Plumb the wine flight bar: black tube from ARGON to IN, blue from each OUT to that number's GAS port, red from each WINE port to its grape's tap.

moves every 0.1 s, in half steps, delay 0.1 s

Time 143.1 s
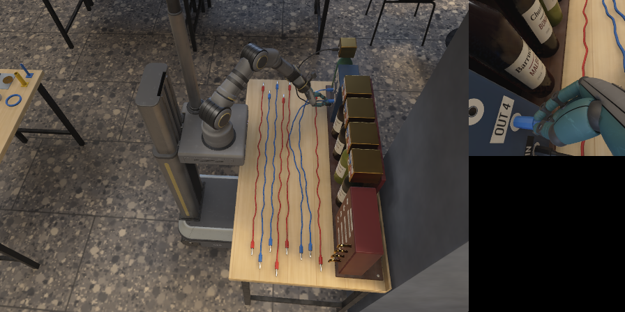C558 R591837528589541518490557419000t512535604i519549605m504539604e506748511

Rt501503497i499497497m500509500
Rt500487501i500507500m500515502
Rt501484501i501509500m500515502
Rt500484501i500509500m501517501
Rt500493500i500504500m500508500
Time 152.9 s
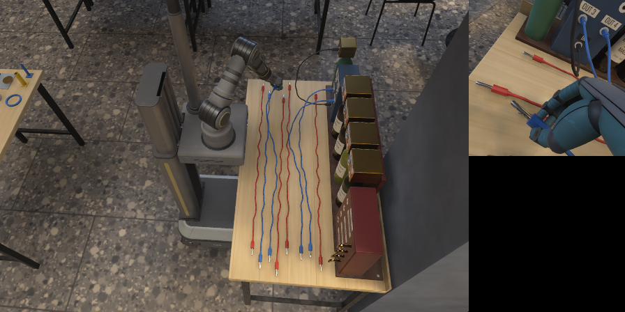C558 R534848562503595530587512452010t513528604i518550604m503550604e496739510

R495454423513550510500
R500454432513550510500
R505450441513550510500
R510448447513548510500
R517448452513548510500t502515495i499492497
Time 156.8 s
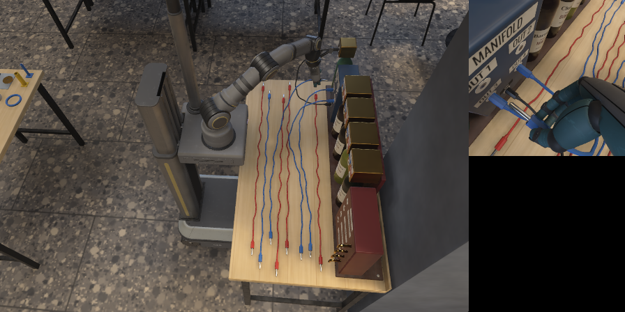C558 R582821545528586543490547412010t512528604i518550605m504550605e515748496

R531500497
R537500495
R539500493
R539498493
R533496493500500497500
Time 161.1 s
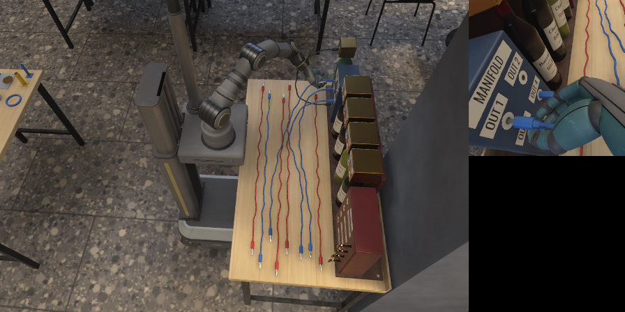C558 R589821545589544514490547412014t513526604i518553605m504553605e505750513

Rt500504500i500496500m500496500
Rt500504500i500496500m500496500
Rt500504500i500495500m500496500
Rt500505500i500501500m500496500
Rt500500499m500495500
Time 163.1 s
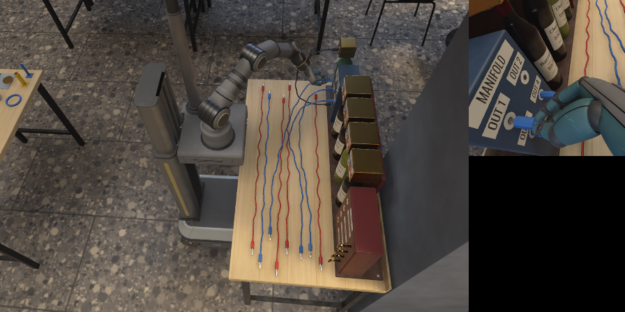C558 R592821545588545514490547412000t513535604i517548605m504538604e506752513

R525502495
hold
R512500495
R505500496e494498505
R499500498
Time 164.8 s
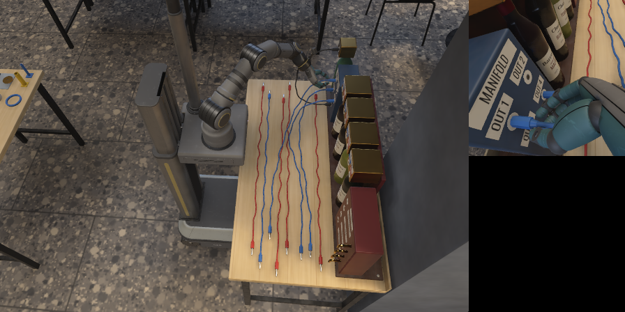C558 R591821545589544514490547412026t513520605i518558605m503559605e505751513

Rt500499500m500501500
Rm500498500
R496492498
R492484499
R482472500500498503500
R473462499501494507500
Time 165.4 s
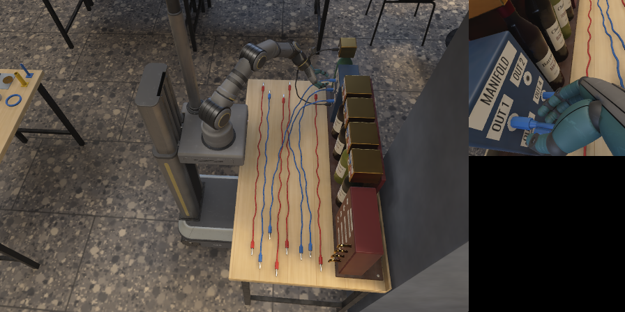C558 R590819545588545514491547412025t513521604i518558605m504558605e504750513

R461454497500488516500
R451450497498482523500
R444452495497478531500
R438458495497474534500
R435464494498470538500
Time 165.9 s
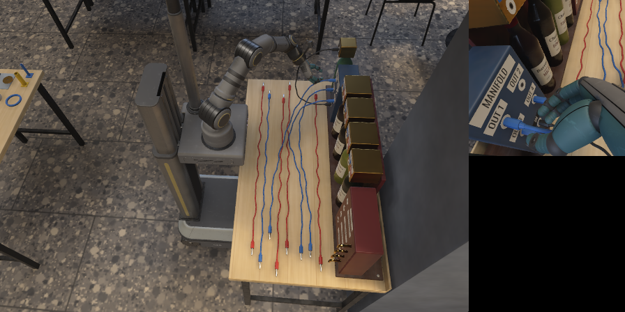C558 R579810545577559525495544411025t513521604i518558605m504558605e500738505

R435470494497468539500
R434478496497468539500
R431484498495468538500
R429494500491466533500
R428500501490462529500
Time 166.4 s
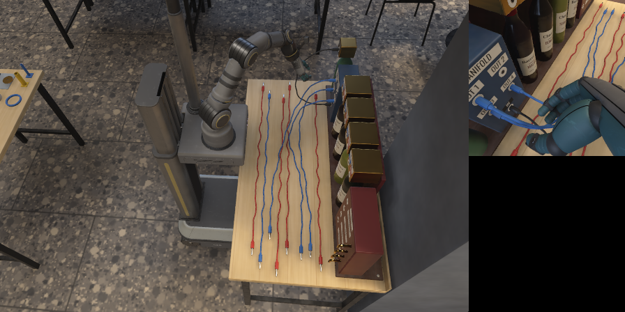C558 R564807545552577537505541409025t513521604i518558605m504558605e495729496

R429508502487460522500
R430512504486458514500
R431516505484456506500
R434520506483454501500
R436524507483452499500
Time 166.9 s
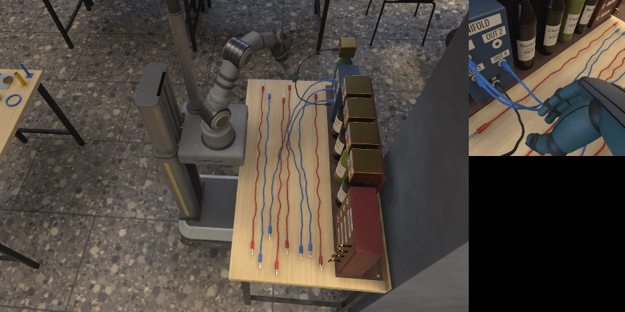C558 R550811547534584541530532410025t513521604i518558605m504558605e489725492

R438528508483454499500
R440530509483454499500
R441534511482454497500
R445536512482452497500
R446538514482452497500
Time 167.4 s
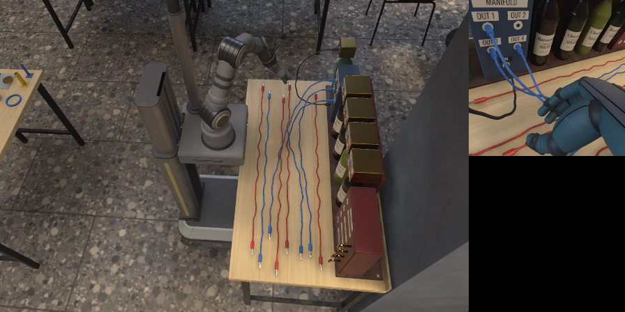C558 R538817549524588540556522420025t513521604i518558605m504558605e486724492

R448542515483452499500
R450546516483454499500
R455548517483454499500
R459552519483454496500e502512530
R464554520483454496500
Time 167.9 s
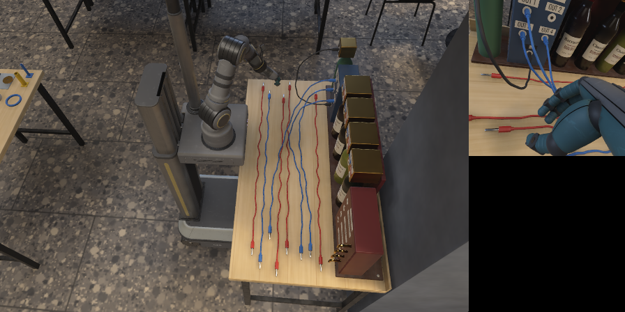C558 R527827553512593534581511442025t513521604i518558605m504558605e486725496

R470556523483452496500
R477558525483452499500
R482562525483452499500
R488564526483454499500
R490566529485454497500
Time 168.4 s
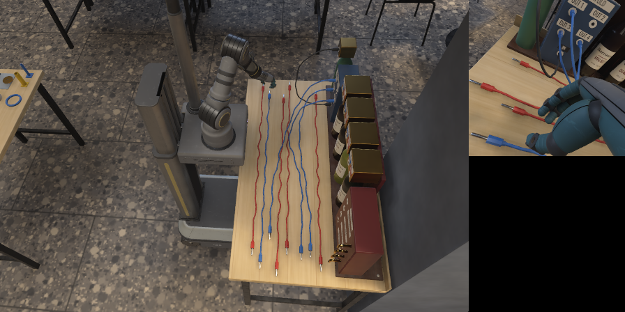C558 R523840558504597525596504471025t513521604i518558605m504558605e489730504

R496566529485458497500
R499562527487462498500
R501552523490470498500
R500540516493480498500
R501524510
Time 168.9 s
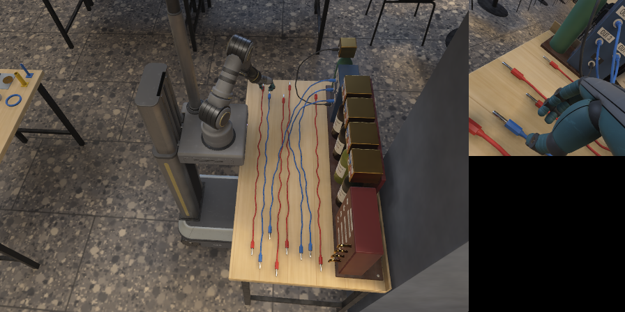C558 R522851563501598517600500493025t513521604i518558605m504558605e493738512

hold
R501502502500498500500
hold
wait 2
R506506498
R510518499
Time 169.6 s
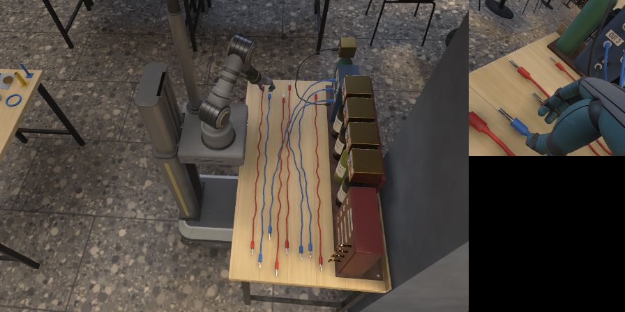C558 R522852564501599517600500494025t513521604i518558605m504558605e493740513

R517536501
R522550505502502499500
R525562505
R524566506
R518560506
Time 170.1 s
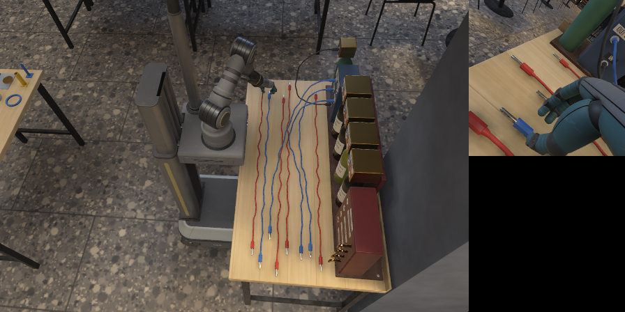C558 R526860564501598517600500493025t513521604i518558605m504558605e497748517

R511548504
R506534500
R503520500
hold
hold
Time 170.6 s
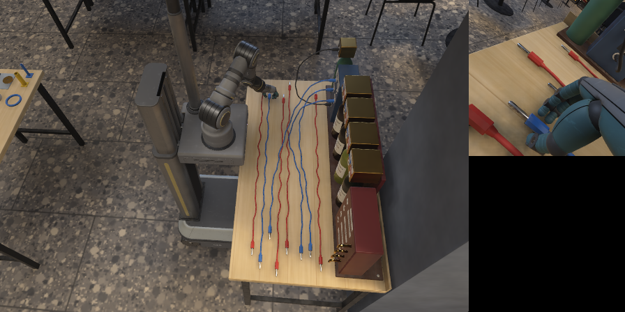C558 R528868565502598517600499493024t513521604i518558605m504557604e499753520

hold
Rt500503500i500498500m500499501
Rt500505500i500496500m500497501
hold
R497504500t500504500i500496500m500497501
Rt500504500i500496500m500496501
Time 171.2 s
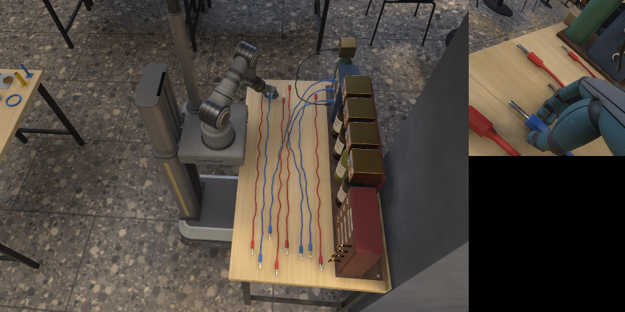C558 R528868565502598517600499493017t513525604i518554605m504555605e499753520

Rt500504500i500496500
Rt500501500m500496500
Rt500499500i500501500m500496500
Ri500501500m500496501
Rt500506498i500496499m500501500
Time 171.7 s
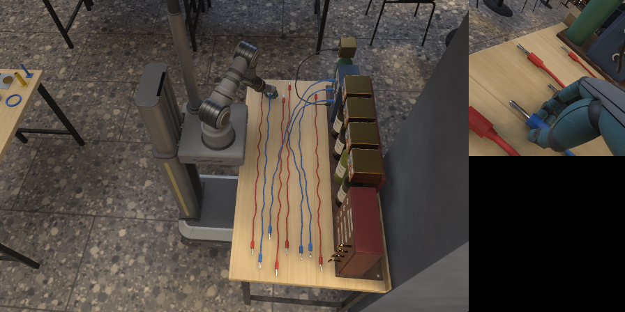C558 R528868565502598517600499493013t513526605i518552605m504551605e499754520

Rt501515495i499491497m500499499
Rt502521492i499487495m500496498
Rt502521492i499487495m500494498
Rt503519493
hold
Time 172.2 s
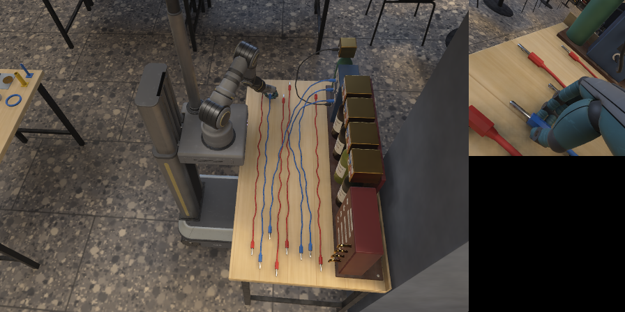C558 R528869566502598517600499493010t512529604i517551605m504551604e499754520

Ri500487495
hold
hold
R497498497
R497488497501502502500
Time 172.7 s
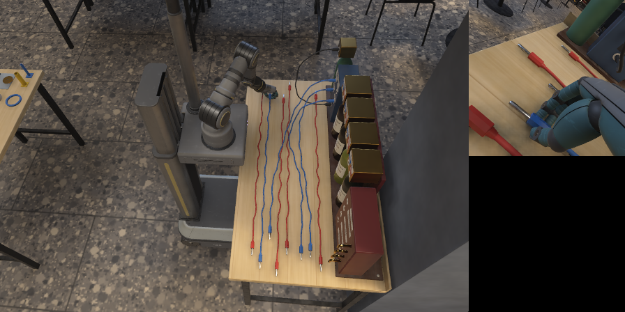C558 R528869566502598517600499493010t513529604i518551605m504551604e498754520

R498472494503506503500
R501454492503512503500t502516494i499489496m500495498
R501438483505520503500t502513496i499491497m500496499
R504428473507530505500
R503426461511538507500
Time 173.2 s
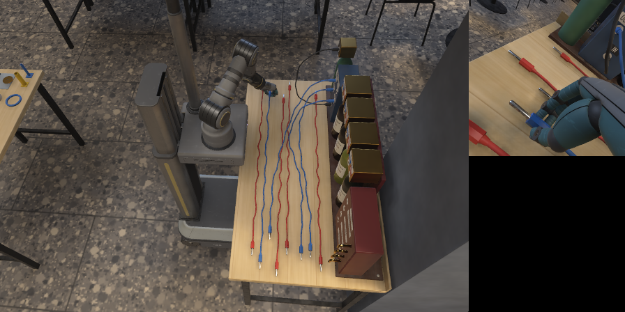C558 R528858563502598521598502481010t513529604i518551605m503551605e497747516

R502428449512544508500t502514495i499490496
R501436439512548508500t502516494i499488496m500495498
R499442433511548509500t502518493i499487495m500494497
R498450429511550509500t502519493
R499452428511550509500
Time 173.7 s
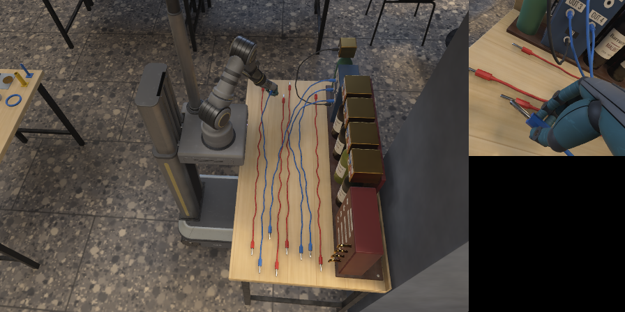C558 R528846551504596528587510451010t513529604i517551605m503551605e495735506

R500454432512550508500
R502454438512548508500
R508452444513548510500
R513452447513548510500
R518450450512550508500
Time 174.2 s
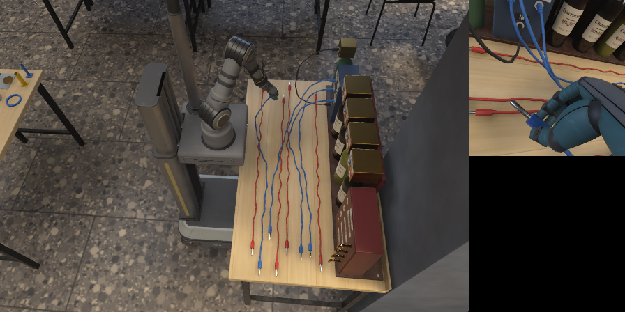C558 R529837540509593535565521427010t513529604i517551605m503551605e491727496

R524450454511550509500t502516494i500489496m501495498
R529450457511548509500t502513496i500491497m501496499
R536452462512548508500
R540454464512548508500m500496498
R545454467512548508500
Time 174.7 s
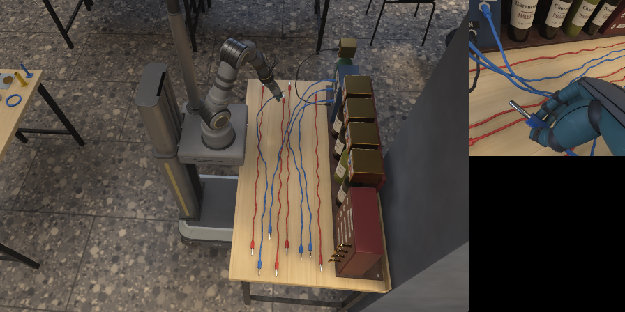C558 R535828533516591538539529413010t512528604i518551605m504552605e488723488

R549458472513548510500
R555460475513548510500
R560464478512548508500
R567466480512546508500
R580468483511540507500
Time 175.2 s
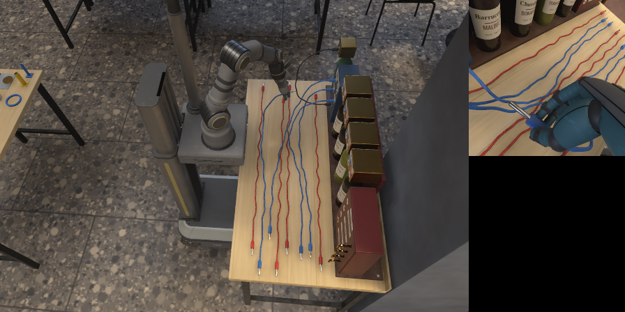C558 R548819528524589539503539408010t512529604i518551605m504552605e490723485

R593474487510532505500
R607482491505522503500e556532513
R614492496504514502500
R611502501t503515494i499490496m500494497
R599510503t504517494i499488496m500493497
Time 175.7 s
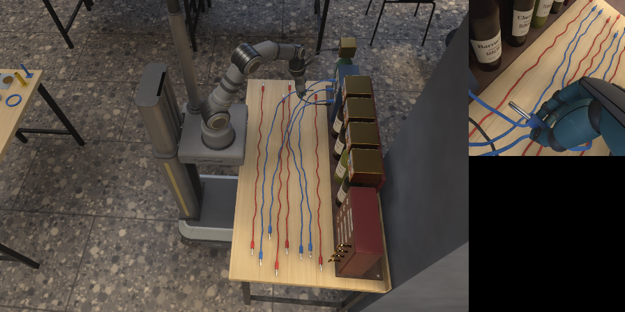C558 R569817527526588539490543410010t512529604i518550605m504552605e501730487

R582516504t504519493i499487495
R564518504
R544516505
R528510502t503513496i499491497m500495498e526524499
R514506501e516514494
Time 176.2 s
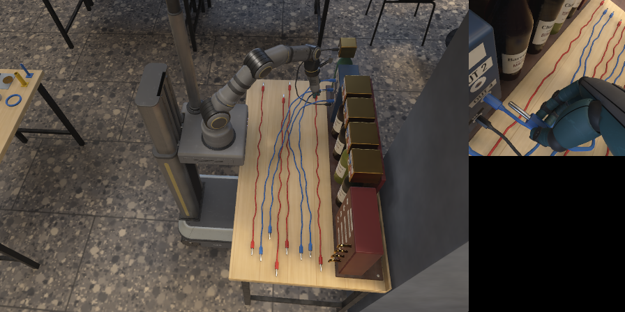C558 R580820528527588539490543410010t512528604i518550605m504551605e510738490

hold
hold
hold
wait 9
R502498499
R506498498498502501500
